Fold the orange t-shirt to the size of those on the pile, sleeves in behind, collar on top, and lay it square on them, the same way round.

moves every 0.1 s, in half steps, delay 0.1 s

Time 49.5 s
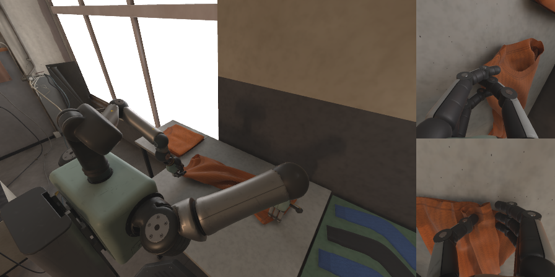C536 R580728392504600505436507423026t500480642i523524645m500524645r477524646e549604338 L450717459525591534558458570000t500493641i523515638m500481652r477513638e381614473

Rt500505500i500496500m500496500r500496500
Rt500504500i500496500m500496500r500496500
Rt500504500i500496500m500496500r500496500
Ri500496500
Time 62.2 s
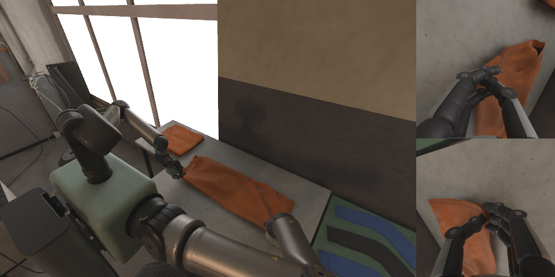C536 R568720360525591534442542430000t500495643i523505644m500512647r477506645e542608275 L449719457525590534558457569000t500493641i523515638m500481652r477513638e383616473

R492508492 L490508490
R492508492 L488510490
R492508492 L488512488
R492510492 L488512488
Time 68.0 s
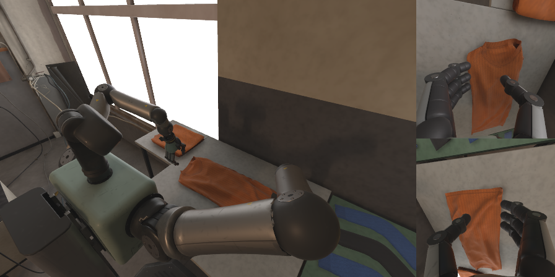C536 R571684364512598516438520425056t500462645i523536647m500536647r477537647e532573294 L452684460513598516562480575056t500537645i523464647m500464647r477464647e376590466

R512462536492500506500t500496500i500504500m500504500r500503500 L522464526494500506500t500504500i500496500m500496500r500496500e524478488
R512464538492500504500i500502500m500502500e508494548 L524466526494500504500i500498500m500498500r500498500e524476486
R510466538494500504500t500497500i500503500m500503500r500503500e514506540 L522468526494500504500t500504500i500496500m500496500r500496500e526482488
R508470534496500504500t500497500r500503500e514510538 L520470524494500504500i500498500m500498500r500498500e528482488
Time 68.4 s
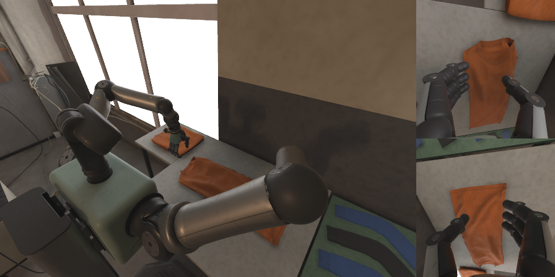C536 R573677372508599511437514424063t500459645i523540647m500540647r477539647e534571304 L457677466509599511563486576062t500541645i523461647m500461647r477461647e381585464

R506476530496500504500i500503500m500503500r500503500e514510536 L518476520496500504500t500503500i500497500m500497500r500497500e528476482
R504482524496500502500t500498500e514512530 L514482516496500502500e526478484
R502486518498500502500t500498500e510510526 L508486512498500502500t500502500
R500490510e506506518 L504490508
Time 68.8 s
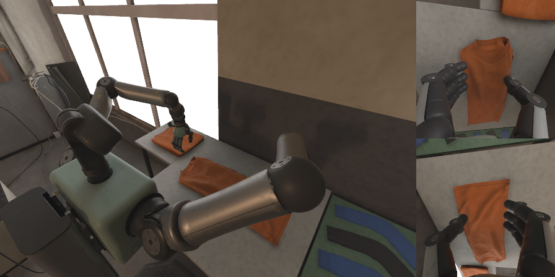C536 R575672379506600507437509423068t500457645i523542647m500542647r477542647e536573310 L461672471506600507564490577068t500543645i523458647m500458647r477458647e385581461

R498494504e504504512
L498498500500500500500
L496500498
R498498500
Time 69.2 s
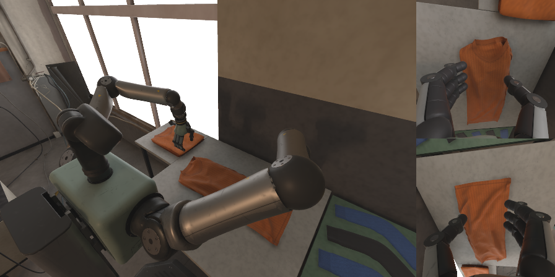C536 R575672380505600507436509423069t500456645i523543647m500543647r477542647e536573310 L462672471505600507564491577069t500544645i523458647m500458647r477458647e386581460

R498498500 B500500497
B501500486
B503500472
B504500458
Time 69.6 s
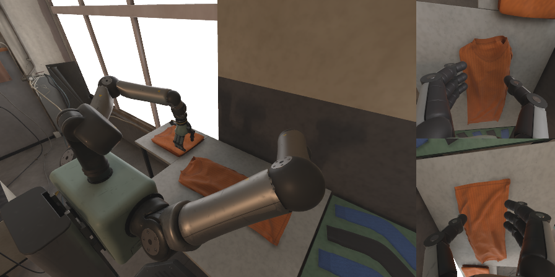C536 R576671375505600507434509425069t500456645i523543647m500543647r477542647e535573305 L465672470506600507566491575069t500544645i523458647m500458647r477458647e391581462

B504500447
B505500437
B506499431
B506499429
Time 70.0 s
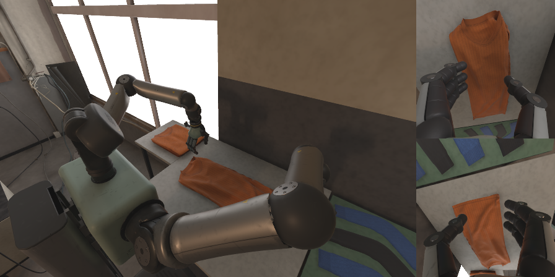C536 R582672348506600506422509437069t500456645i523543647m500543647r477542647e529573284 L489672460507600506578491562069t500544645i523458647m500458647r477458647e415581465

B506500429
B506500432
B505500438
L496498502 B505500447
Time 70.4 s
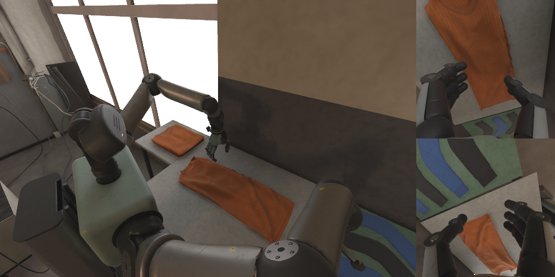C536 R582672313508600505411509455069t500456645i523543647m500543647r477542647e517573263 L514672443508600505589491545069t500544645i523458647m500458647r477458647e443581462

B504500461
B502499473
B500500488
hold
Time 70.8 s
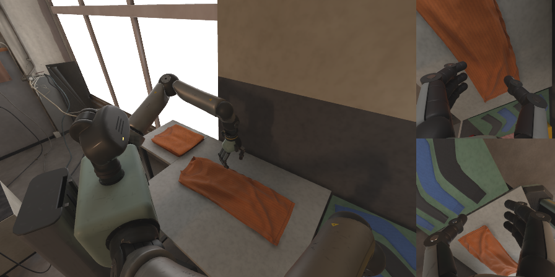C536 R579672296508600504407509465069t500456645i523543647m500543647r477542647e511573255 L526672432508600504593491535069t500544645i523458647m500458647r477458647e454581460

hold
hold
hold
hold
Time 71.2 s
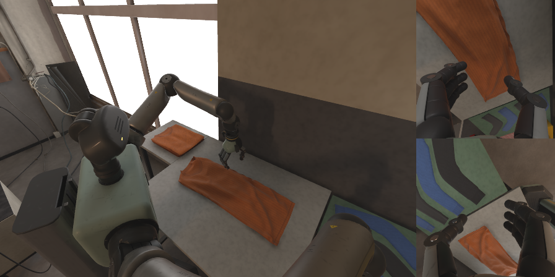C536 R579671296508600504407509465069t500456645i523543647m500543647r477542647e511573255 L525672432508600504593491535069t500544645i523458647m500458647r477458647e454581460

hold
hold
hold
L498502504500502500500
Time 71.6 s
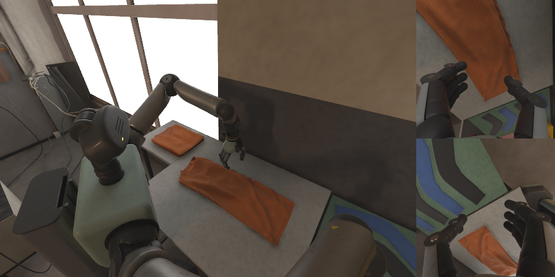C536 R579672296508600504407509465069t500456645i523543647m500543647r477542647e511573255 L525672432508600504593491535069t500544645i523458647m500458647r477458647e454581460

L502506506500506500500
L504510508500510500500
L504514510500514502500
L506518514500516502500
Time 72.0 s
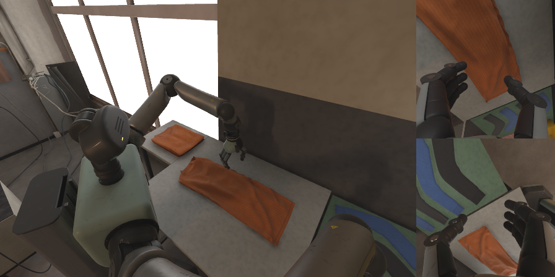C536 R579672296508600504407509465069t500456645i523543647m500543647r477542647e511573255 L526673433508600503595491530069t500544645i523458647m500458647r477458647e455582460

L510520516500518500500
L510522518500522500500
L510524518500524502500t500499500
L512526520500522502500
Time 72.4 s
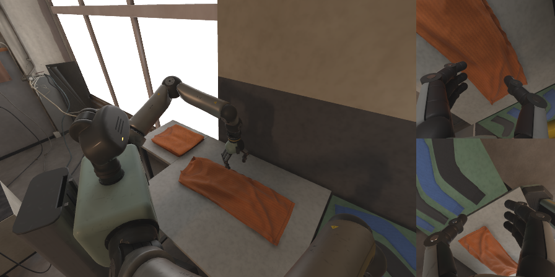C536 R579672296508600504407509465069t500456645i523543647m500543647r477542647e511573255 L529678436507600502599493515069t500544645i523458647m500458647r477458647e457584460

L512526520500522502500
L512526520502524502500
L512526518502524500500i500501500m500501500r500501500
L512524518500522500500
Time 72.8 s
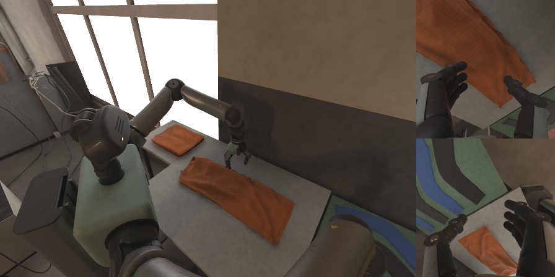C536 R579672296508600504407509465069t500456645i523543647m500543647r477542647e511573255 L532684441505600502600495497068t500544645i523458647m500458647r477458647e460587459

L510524520500522502500e518530502
L510526518500524502500
L512528520500524502500t500499500
L512524520500522500500t500497500i500502500m500501500r500502500e518524496
